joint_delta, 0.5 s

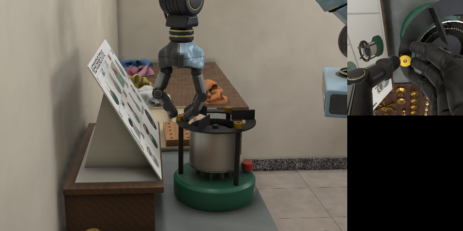R joints -16 35 39 100 -27 54 -127, 532 470 1036, 0 0 -100, -97 -23 0, 17, tips 0 -21 175, 30 17 177, 0 20 178, -30 15 177. Torso joints 522. Base. Camera 241 1598 1369, 25 -92 -29, -96 -27 0

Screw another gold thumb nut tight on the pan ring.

R409468371499591478978485t500502500i500501501m500495499r500502501 B500500500
